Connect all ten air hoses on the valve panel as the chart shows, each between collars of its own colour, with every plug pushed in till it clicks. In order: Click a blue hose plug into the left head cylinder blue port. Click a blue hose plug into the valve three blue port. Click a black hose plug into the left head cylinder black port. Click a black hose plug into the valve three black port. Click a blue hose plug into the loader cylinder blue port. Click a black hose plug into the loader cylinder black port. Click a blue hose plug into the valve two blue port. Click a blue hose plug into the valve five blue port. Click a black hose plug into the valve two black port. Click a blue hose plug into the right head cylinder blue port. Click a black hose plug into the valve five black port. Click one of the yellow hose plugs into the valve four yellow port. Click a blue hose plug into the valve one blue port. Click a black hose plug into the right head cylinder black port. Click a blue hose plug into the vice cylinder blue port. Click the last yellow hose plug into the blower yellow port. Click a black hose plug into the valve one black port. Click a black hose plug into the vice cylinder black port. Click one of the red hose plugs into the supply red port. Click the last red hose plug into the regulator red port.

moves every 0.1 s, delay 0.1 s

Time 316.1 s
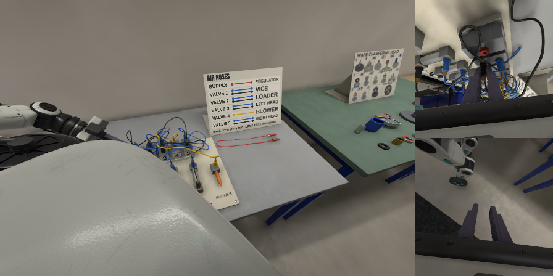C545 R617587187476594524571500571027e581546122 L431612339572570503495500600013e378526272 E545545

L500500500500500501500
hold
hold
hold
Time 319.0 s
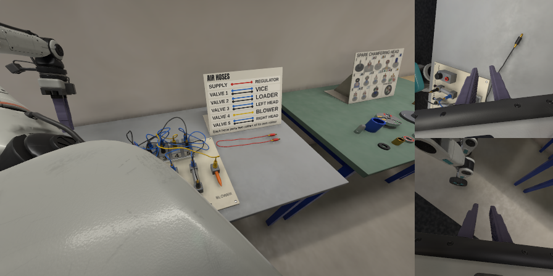C545 R617587187476594524571500571027e581546121 L365595351488585449438534571027e398516319 E545545

L454534510493495533500
L460537509495497531500
L469537507497498527500
L479533504498499521500
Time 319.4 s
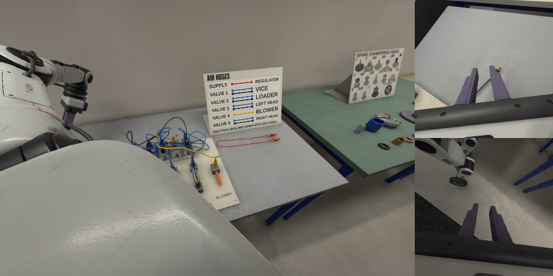C545 R617587187476594524571500570027e581546121 L348610355458568440423509564027e402539329 E545545

L488524503499500513500
L495514502499500507500
L499506501
L500503501500501501500
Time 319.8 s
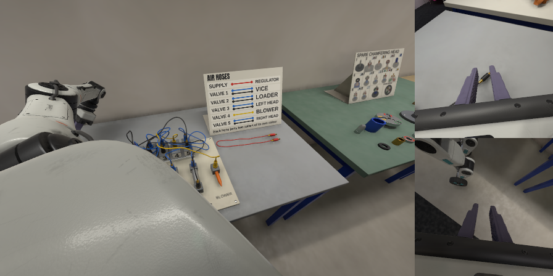C545 R617587187476594524571500570027e581546121 L345617356450561438422500563027e404552331 E545545

hold
hold
L500499501501505499500
L502499501502510497500
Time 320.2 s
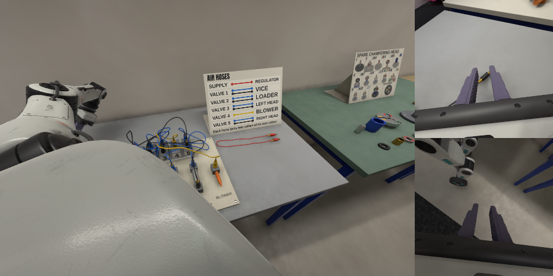C545 R617587187476594524571500571027e581546121 L345617356448562441425500566027e403548330 E545545

L506498499502514496500
L508499498503517495500
L509498496503520494500
L511498495502525494500
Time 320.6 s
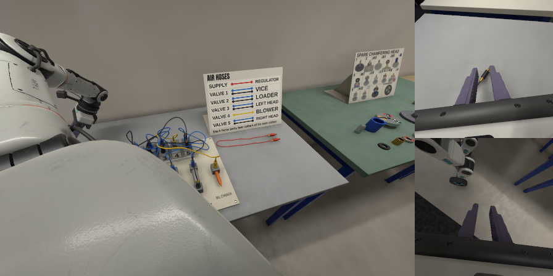C545 R617587187476594524571500571027e581546121 L348617355438567458445501583027e405522328 E545545

L513498495502528495500
L513498495502529497500
L512500496501528498500
L511504497500523498500e506481491
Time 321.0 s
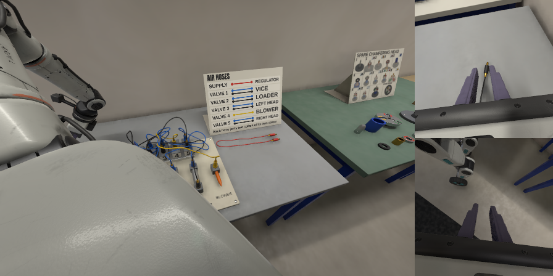C545 R617587187476594524571500570027e581546121 L353615353429570490486500599027e410503323 E545545

L508507498500516499500
L505507499500509500500
L502505499500504500500
hold
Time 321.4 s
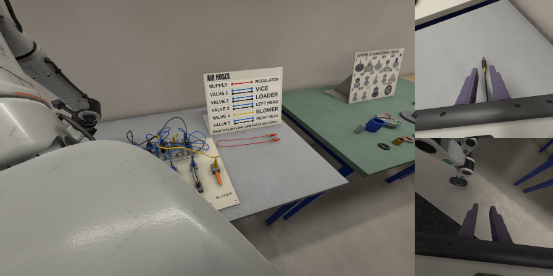C545 R617587187476594524571500571027e581546121 L355618352429571502503500600027e411501322 E545545

hold
hold
L495504501
L488508501
L482513500
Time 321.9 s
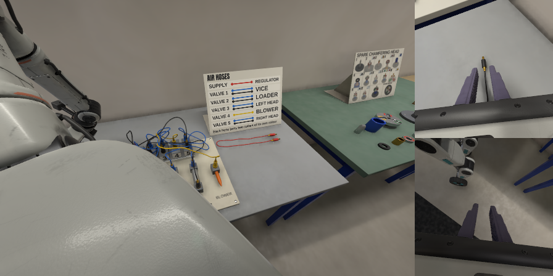C545 R617587187476594524571500571027e581546121 L353619353429571502503500600027e410503323 E545545

L479516500500499500500
L480516500
L484514501
L490513501
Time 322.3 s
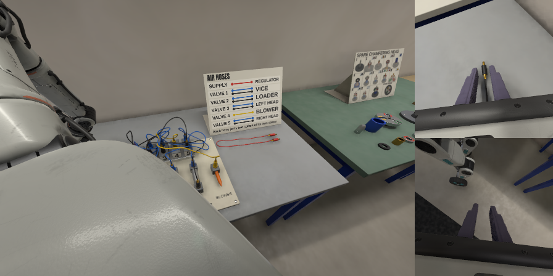C545 R617587187476594524571500571027e581546121 L345626353429571501502500600027e407510325 E545545

L495511500
L498508500
L499506500
hold
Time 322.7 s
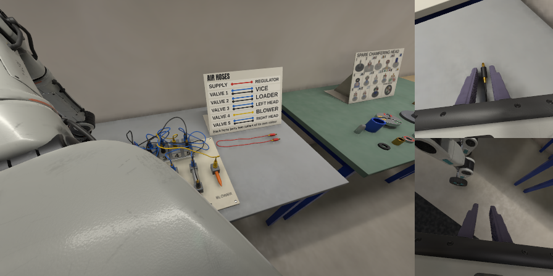C545 R617587187476594524571500570027e581546121 L343631353429571501502500600027e406514326 E545545

hold
hold
L500502500500500500473
hold
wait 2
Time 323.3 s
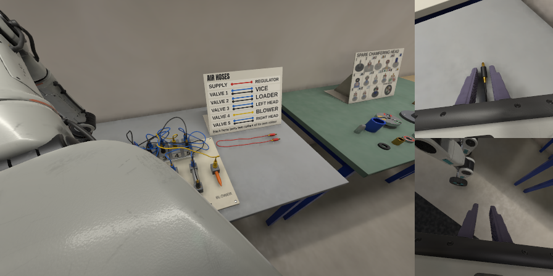C545 R617587187476594524571500571027e581546121 L343631353429570501502500600027e405514326 E545545

hold
hold
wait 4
L500495501
L500487501
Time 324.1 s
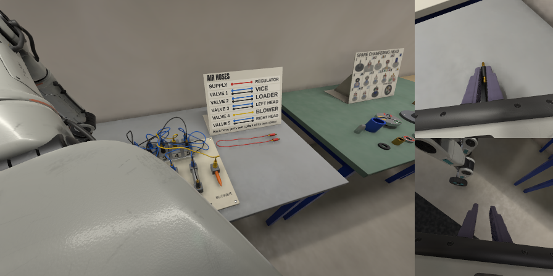C545 R617587187476594524571500571027e581546121 L343631353429571501502500600012e406513326 E545545

L501474501497502500500
L504464502493505500500
L511457504486510499500
L517453504481514499500
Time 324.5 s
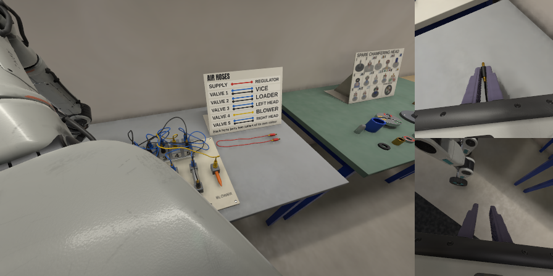C545 R617587187476594524571500570027e581546121 L344618354429571500508508599012e411502322 E545545

L526454500477517499500
L534458496474519498500
L541464491473520497500
L547471485474520496500e502479473
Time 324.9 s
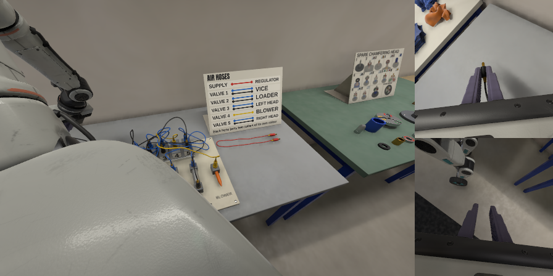C545 R617587187476594524571500571027e581546121 L357598353430571494534541584012e419487315 E545545

L551477481474520495500e484489468
L551482478474519495500e473501472
L552487477475519495500e469511480
L553492476475519495500e468521490
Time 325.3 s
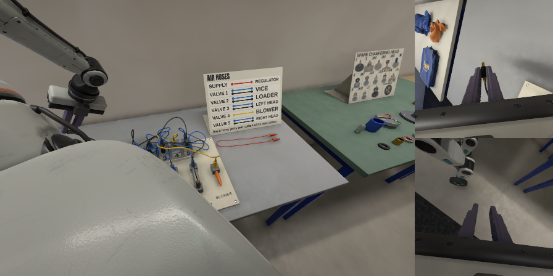C545 R617587187476594524571500571027e581546121 L383588343432573487562566543012e410486302 E545545

L553495474476519495500e472527501
L553498473476519494500e485522512
L554500473476518493500e502512522
L554503472476518493500e508512529
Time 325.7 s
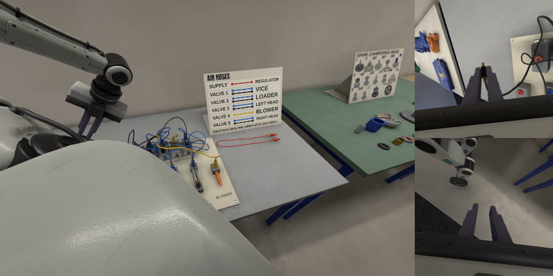C545 R617587187476594524571500571027e581546121 L404586333434572481573568503012e404494306 E545545

L553507471476519492500e514511532
L551510471476518491500e518515536
L550512470477518491500e523516538
L549515470477518490500e528518539
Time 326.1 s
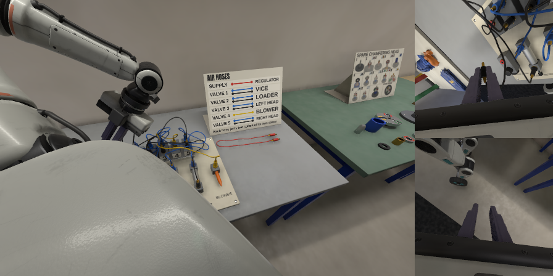C545 R617587187476594524571500570027e581546121 L427589320435572475574553459012e412499322 E545545

L546518471478517489500e531518536
L542521473478516489500e541509530
L538525474479516489500e543513528
L535530476481515489500
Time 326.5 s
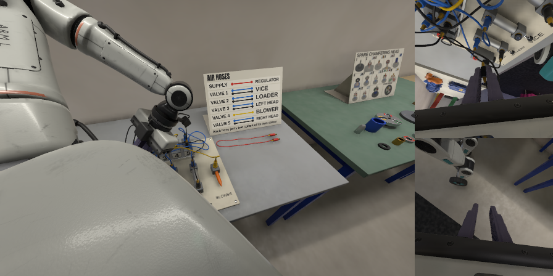C545 R617587187476594524571500571027e581546121 L446597308437571469563523426012e431505336 E545545

L526532481485511491500
L516531488490506493500
L509525494495503495500
L503517498
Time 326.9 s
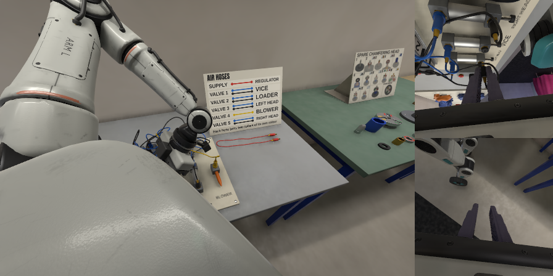C545 R617587187476594524571500571027e581546121 L455611300439571464551500414012e444513344 E545545

L501510500
hold
hold
hold
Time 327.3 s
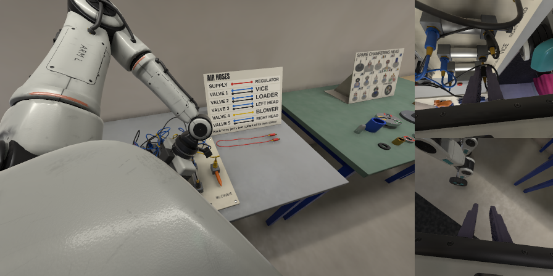C545 R617587187476594524571500571027e581546121 L456613300440571464551500414012e445514344 E545545

L500501500
L500503500
L500504500
L500505500
L500505500
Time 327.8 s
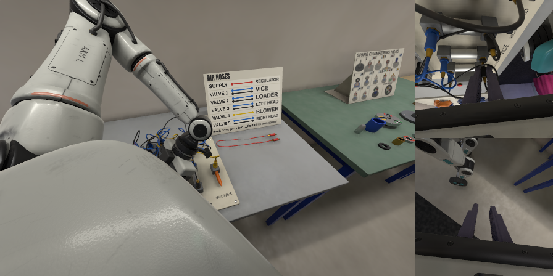C545 R617587187476594524571500570027e581546121 L456615300439571464551500414012e446515345 E545545

L501505500
L500506501
L500507501
L500507501
